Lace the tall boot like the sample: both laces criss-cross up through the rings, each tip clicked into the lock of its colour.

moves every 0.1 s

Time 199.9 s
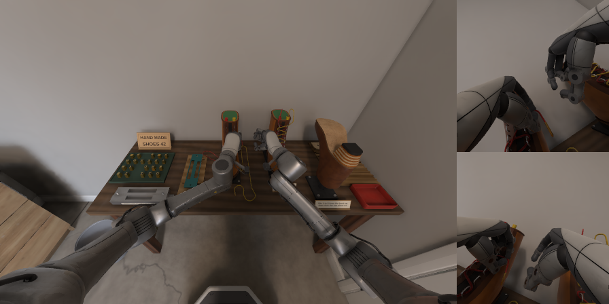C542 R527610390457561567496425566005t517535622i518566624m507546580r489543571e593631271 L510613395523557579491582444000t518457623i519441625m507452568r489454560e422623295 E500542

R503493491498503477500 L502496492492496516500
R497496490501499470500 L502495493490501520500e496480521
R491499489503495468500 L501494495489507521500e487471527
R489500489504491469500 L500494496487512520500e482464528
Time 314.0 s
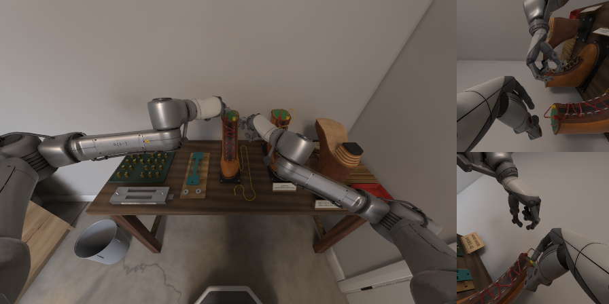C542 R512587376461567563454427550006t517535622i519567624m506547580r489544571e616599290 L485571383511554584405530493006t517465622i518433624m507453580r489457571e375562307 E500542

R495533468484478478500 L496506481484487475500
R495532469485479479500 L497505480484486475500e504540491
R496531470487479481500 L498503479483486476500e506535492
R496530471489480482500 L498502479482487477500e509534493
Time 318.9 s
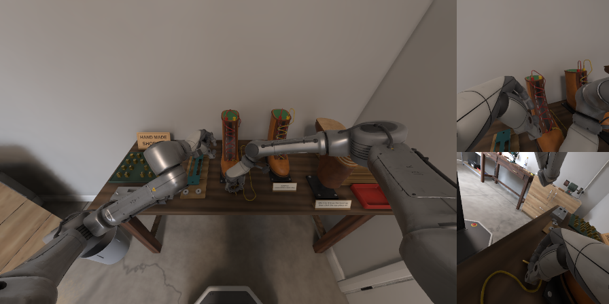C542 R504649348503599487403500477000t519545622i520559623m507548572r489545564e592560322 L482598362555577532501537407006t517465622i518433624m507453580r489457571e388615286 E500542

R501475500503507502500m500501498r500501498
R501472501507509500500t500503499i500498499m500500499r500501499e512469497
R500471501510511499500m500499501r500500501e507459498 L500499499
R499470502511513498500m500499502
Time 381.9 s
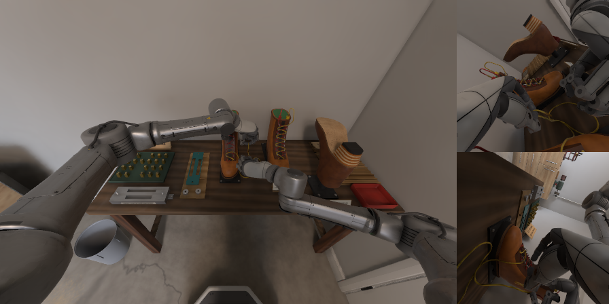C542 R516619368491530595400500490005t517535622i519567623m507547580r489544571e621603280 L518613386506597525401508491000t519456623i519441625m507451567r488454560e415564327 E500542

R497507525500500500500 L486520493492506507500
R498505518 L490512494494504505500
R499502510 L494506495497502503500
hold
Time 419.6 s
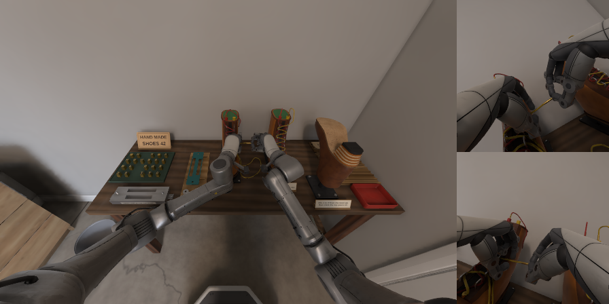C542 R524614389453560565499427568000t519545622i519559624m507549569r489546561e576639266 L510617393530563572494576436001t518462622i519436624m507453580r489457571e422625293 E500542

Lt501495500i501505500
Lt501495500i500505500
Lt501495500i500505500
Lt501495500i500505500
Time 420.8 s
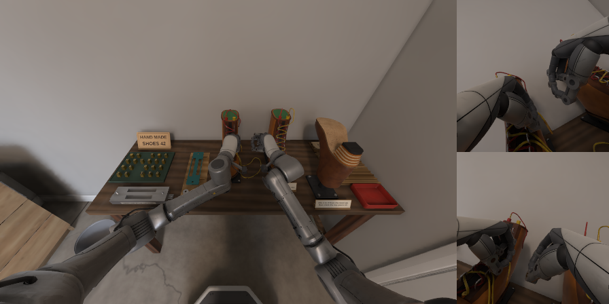C542 R524614389453560565499427568000t519546622i519558623m507549569r489546561e576639266 L509617393530563572494576436000t519455623i520443625m507453577r489457569e421625293 E500542

Rt501510496i502490495 Lt501491496m500500497r500500497
Rt501511495i502489494 Lt501491496m500500497r500500497
Rt501510496i501490495 Lt501491496m500500497r500499497
Rt501503498i501497498m500501497r499501498 Lt501491496m500500497r500499497
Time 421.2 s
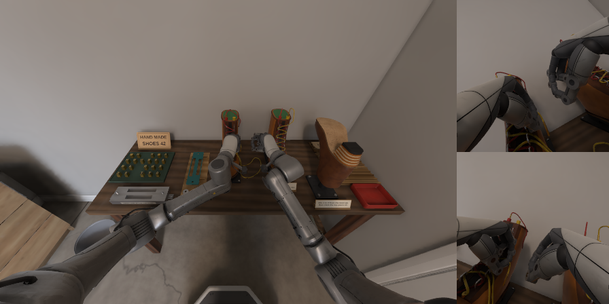C542 R524614389453560565499427568000t519547622i519558623m507549568r489546560e576639266 L509617393530563572494576436000t519455623i520443625m507453573r489456564e421625293 E500542

Rt500500499i500499499m500500499r499501499 Lt501491496m500500497r500499497
Rt499496500i500503500m500500502r500499502 Lt501491496m500500497r500499497
Rt498491500i499507500m499497508r500499507 Lt501491496m500500497
Rt498489501i499509501m499498512r501498508 Lt501491496m500499498r500499498
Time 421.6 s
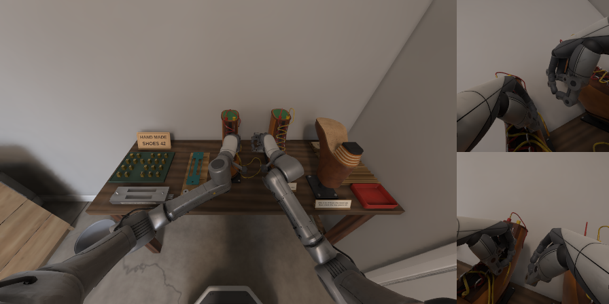C542 R524614389453560565499427568000t518541622i519562623m507547571r489546563e576639266 L509617393530563572494576436000t519455623i520443625m507453569r489455561e421625293 E500542

Rm499500508r500499506 Lt501491496m500499498r500498499
Rm500500505r500499505 Lt501491496
R500499499t500499500m500500502r500498505 Lt501491496
R504497497m500500502 L500498498t501491496
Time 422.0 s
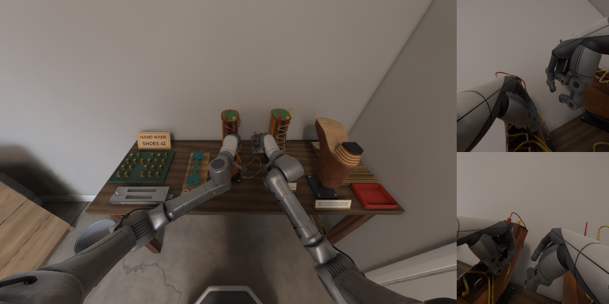C542 R525614389453560565499427568007t517534622i518568624m507547578r489544571e576639266 L509617393530563572494576436000t519455623i520443625m507452568r489453560e421625293 E500542

R508496495500500499500m500500502r500499502 L501496497t501491496
R513495491502499496500m500500502 L504492495502500501500t501491496
R517494487504497492500 L507486494504500503500t501491496
R518494482508494486500 L511478494508501505500t501491496
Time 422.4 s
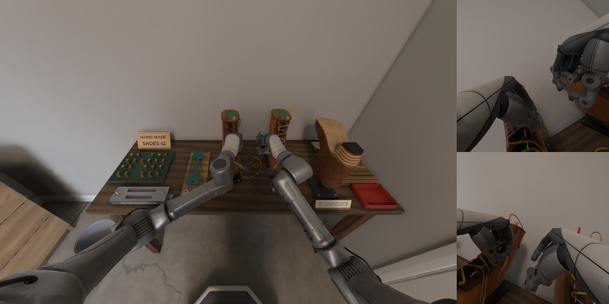C542 R531612385456561566491424564007t517535622i518568624m507547580r489543572e585638264 L511613391528561574492579439000t519455623i520443625m507452568r489453560e422625293 E500542

R517495478511492480500 L514472495511501507500t501491496
R514497476513491476500 L515467496512501508500t501491496e506487516
R511498477514491474500 L514463497513502509500t501491496
R503498480514491473500 L510459498513502509500t501491496
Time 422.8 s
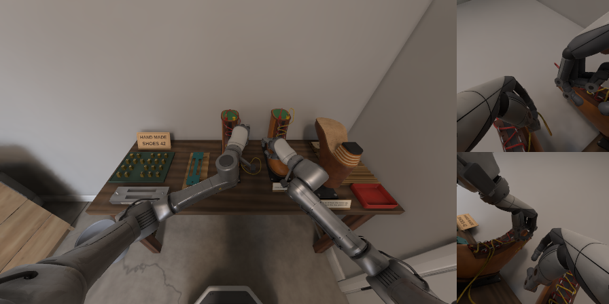C542 R537611376470561574456423546007t517535622i518568624m507547580r489543572e606629259 L517598391523549584480587454000t519455623i520443625m507452568r489453560e424620299 E500542

R496498483514490473500 L505454498512502508500t501491496e499481519
R490498485514490473500t500501500 L502451499512501507500t501491496e496477521
R486498486514490473500 L500449500512501507500t501491496
R486498487513490474500 L500448500511501507500t501491496
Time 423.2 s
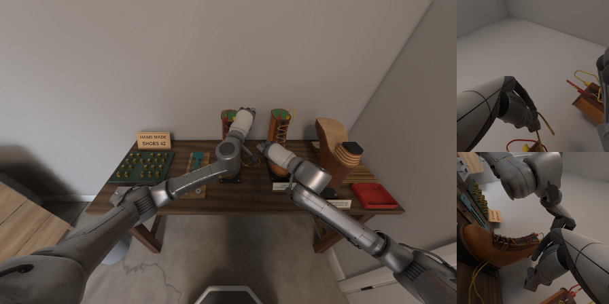C542 R533610370483554582423440523006t517535622i518568624m507547580r489543572e618618261 L518577391519537591469590470000t519455623i520443625m507452568r489453560e423611307 E500542

R486498489512491476500 L501447500510501507500e497471521
R487499492510493480500 L502442499508501505500t501491496e499466523
R488499494508494485500 L502439500505501503500i501509495e502464523
R489498497506495488500 L504436499503501502500t501490496e506461523
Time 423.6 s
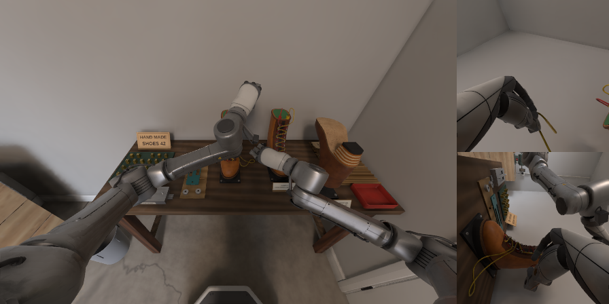C542 R529610368489546588408462508006t517535622i518568624m507547580r489543572e624609267 L519552392519529594463590480000t518456624i520444625m507452568r489453560e422597316 E500542

R489498498505496490500 L505435499503500501500t501490496e508458522
R489498499504496491500 L505435498502500501500e509456520
R489499499504496491500 L505434498502500501500e510455518
R489499499505497491500 L505434499502500501500e511454516
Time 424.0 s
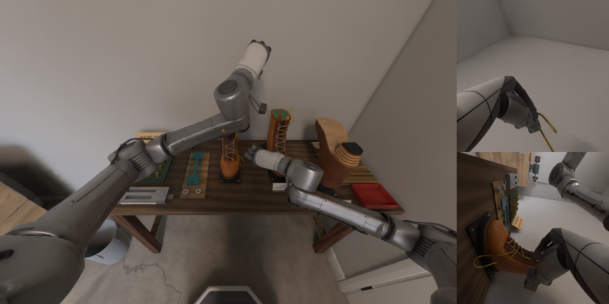C542 R524610368490541591403475501006t517535622i518568624m507547580r489543572e625604273 L522525392518526595461590482000t518456624i519444625m507452568r489453560e426579325 E500542

R489499499505497491500 L504435499502500501500e512452514
R489499498504497491500 L504434499502500501500e511452511
R489498498504497491500 L505435498502500501500e512452508
R489498499505496491500 L504435499502500501500e512452505
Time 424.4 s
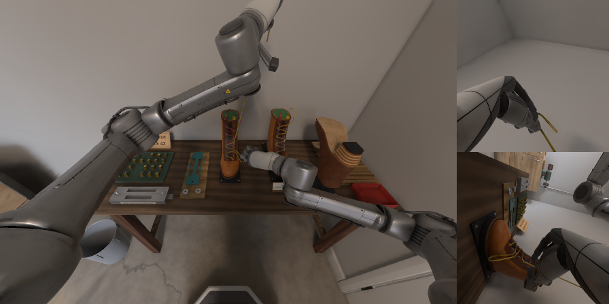C542 R520609368491536593401488495006t517535622i518568624m507547580r489543572e624600279 L525497392518525595459590484000t518456624i520445625m507452568r489453560e431557330 E500542

R489499499505496492500e498492509 L504436499502501501500e511452502
R490500499504497492500e497490513 L504439498502501501500e511454500
R492499499503498493500 L504443498502500500500e513459498
R495499499502499496500 L504453499502500500500e514467497
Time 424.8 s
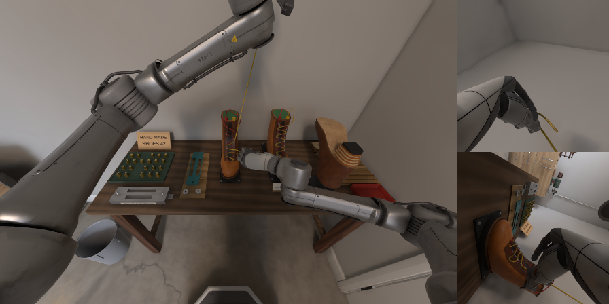C542 R517609368491531595400499491006t517535622i518568624m507547580r489543572e623596284 L527472393518523596458590486000t518456624i520445625m507452568r489453560e436537330 E500542

R497499499501499498500 L504463498e510472496
L502475498e507482497
L499484498e504490498
L499493498e504498500
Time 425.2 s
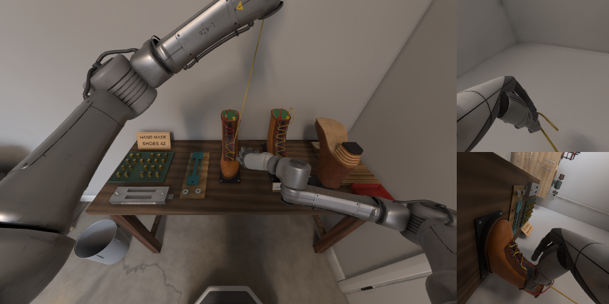C542 R516609368491531595400500490006t517535622i518568624m507547580r489543572e622596285 L528463392518522596458590487000t518456624i520445625m507452568r489453560e439528329 E500542

L498498499
hold
hold
hold
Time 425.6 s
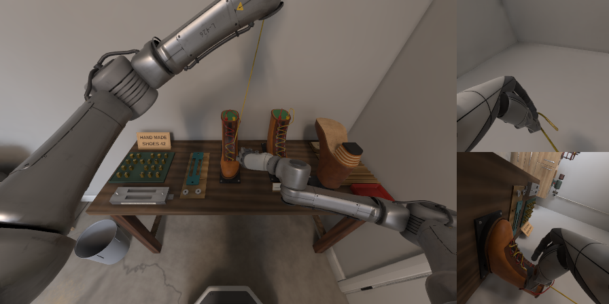C542 R516610368491531595400500490006t517535622i518568624m507547580r489543572e623596285 L528463393518522596458590487000t518456624i519445625m507452568r489453560e439528329 E500542

hold
hold
L498499498
hold
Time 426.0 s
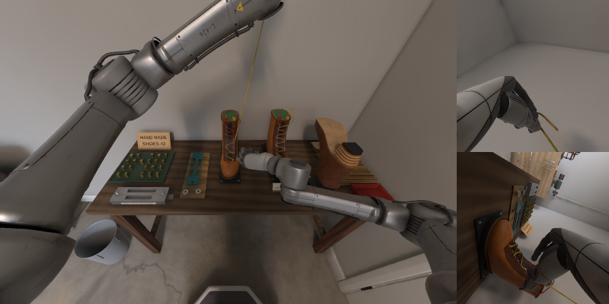C542 R516610368491531595400500490006t517535622i518568624m507547580r489543572e622596285 L528463392518522596458590487000t518456624i519444625m507452568r489453560e439528329 E500542

hold
hold
hold
L499497498
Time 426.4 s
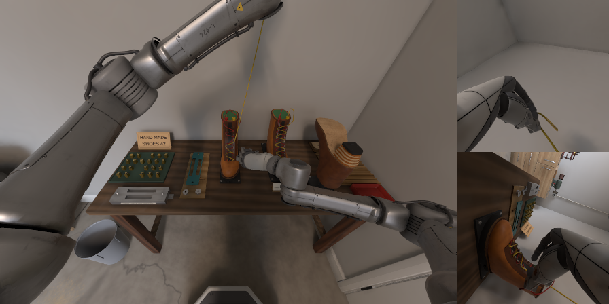C542 R516610368491531595400500490006t517535622i518568624m507547580r489543572e623596285 L528463392518522596458590487000t518456624i519444625m507452568r489453560e439528329 E500542

L499494498
L500493498
L500493498
L500492498
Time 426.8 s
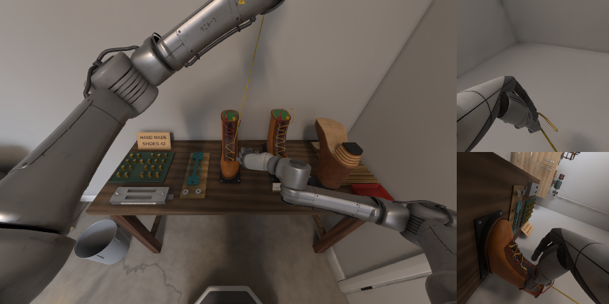C542 R516610368491531595400500490006t517535622i518568624m507547580r489543572e622596285 L529461393518522596458590487000t518456624i520445625m507452568r489453560e440527329 E500542

L499492497500500500500
L498500498
L498502498t502488495
Lt502488495
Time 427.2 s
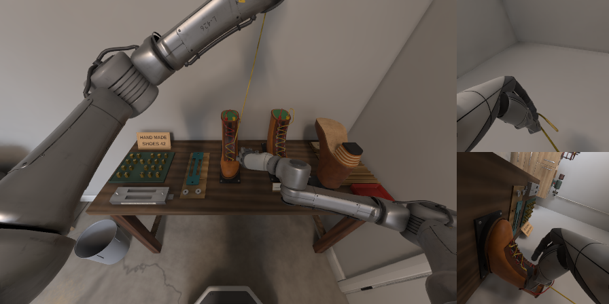C542 R516609368491531595400500490006t517535622i518568624m507547580r489543572e623596285 L529461392518522596458590487000t518457624i520445624m507452568r489453560e441527329 E500542

Lt502488495
Lt502488495
Lt502488495
Lt502488495
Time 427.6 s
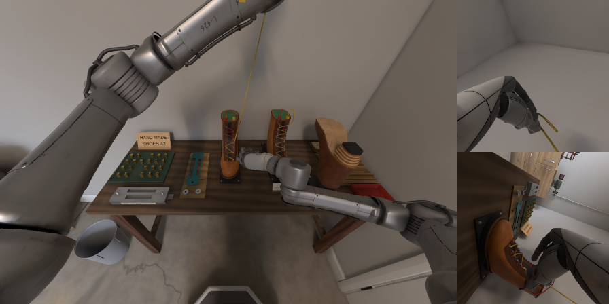C542 R516610368491531595400500490006t517535622i518568624m507547580r489543572e622596285 L529461392518522596458590487000t518457624i520445624m507452568r489453560e441526329 E500542

L498499498t502488495
Lt502488495
Lt502488495
Lt502488495
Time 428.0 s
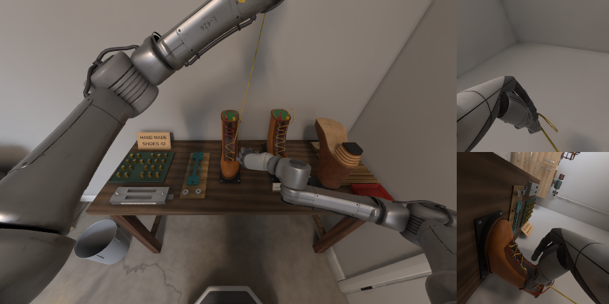C542 R516610368491531595400500490006t517535622i518568624m507547580r489543572e623596285 L529461392518522596458590487000t518457624i520445624m507452568r489453560e440526329 E500542

Lt502488495
Lt502488495
Lt502488495
Lt502488495
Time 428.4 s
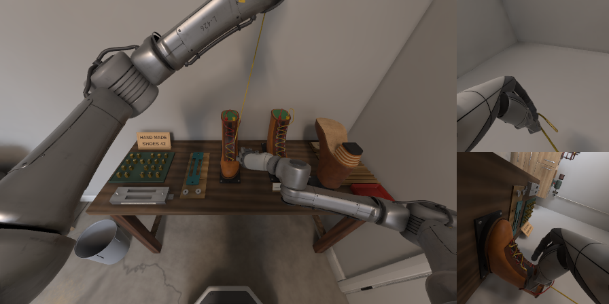C542 R516610368491531595400500490006t517535622i518568624m507547580r489543572e622596285 L529461392518522596458590487000t518457624i520445624m507452568r489453560e440526329 E500542

Lt502488495
Lt502488495
Lt502488495
Lt502488495
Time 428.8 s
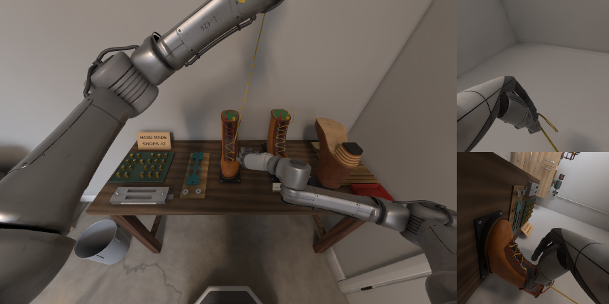C542 R516610368491531595400500490006t517535622i518568624m507547580r489543572e622596285 L529461392518522596458590487000t518457624i520445624m507452568r489453560e440526329 E500542

Lt502488495
Lt502488495
Lt502488495
Lt502488495
Lt502488495
Lt502488495
Lt502488495
Lt502488495
Lt502488495
Lt502488495
Lt502488495
Lt502488495
Lt502488495
Lt502488495
Lt502488495
Lt502488495
Lt502488495
Lt502488495
Lt502488495
Lt502488495
L498502501499501501500t502488495
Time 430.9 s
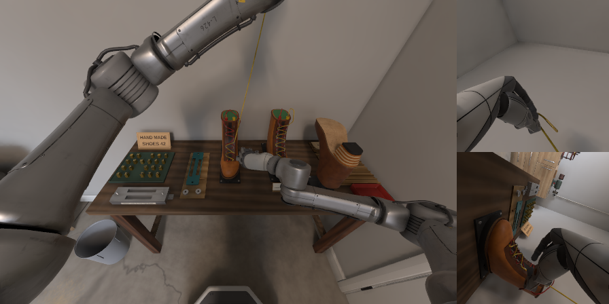C542 R516610368491531595400500490006t517535622i518568624m507547580r489543572e622596285 L529461392518522596458590487000t518457624i520445624m507452568r489453560e440526329 E500542

L498510507497502503500t502488495
L498522517495504505500t502488495
L497535529491506508500t502488495
L497547534488509510500t502488495
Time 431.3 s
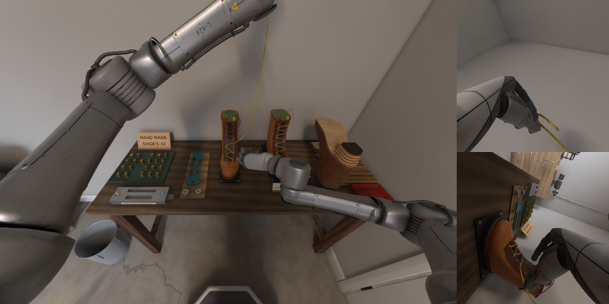C542 R516609368491531595400500490006t517535622i518568624m507547580r489543572e622596285 L529471400521531593450585483000t518457624i520445624m507452568r489453560e437529329 E500542

L496555530488510511500t502488495e481506501
L495562522488510512500t502488495e477507500
L494569512487509512500t502488495e477511500
L494574504487509511500t502488495e478514500
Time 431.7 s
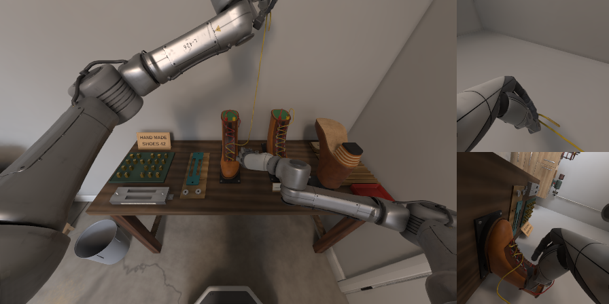C542 R516610368491531595400500490006t517535622i518568624m507547580r489543572e623596284 L528498410526551582434571477000t518457624i520445624m507452568r489453560e428533329 E500542

L495576501487509511500t502488495e479513499
L495576501487509512500t502488495
L494577501487510512500t502488495
L494577501487510511500t502488495
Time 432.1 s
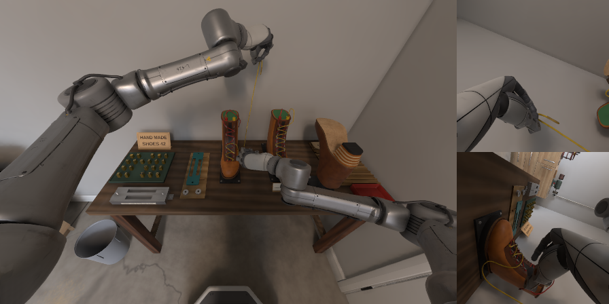C542 R516610368491531595400500490006t517535622i518568624m507547580r489543572e623596284 L526533411526569567419554475000t518457624i520445624m507452568r489453560e420538329 E500542

L495576501487509511500t502488495
L495576501487509512500t502488495
L495576501488509512500t502488495
L495576501488509512500t502489495
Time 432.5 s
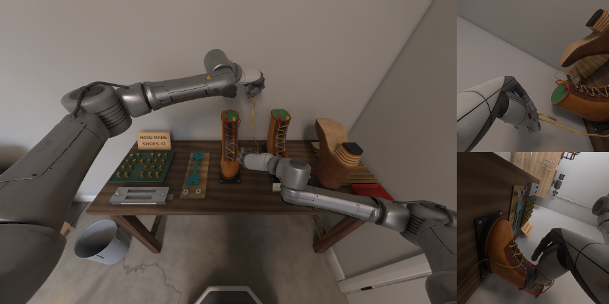C542 R516610368491531595400500490006t517535622i518568624m507547580r489543572e623596284 L524567411521584550409535479000t518457624i520445624m507452568r489453560e420541329 E500542

L496575500487509511500
R499500502 L495569496488508511500e524520504
R499502507 L494557489489508510500e520519502
R499503512 L491542481491507509500e509515501
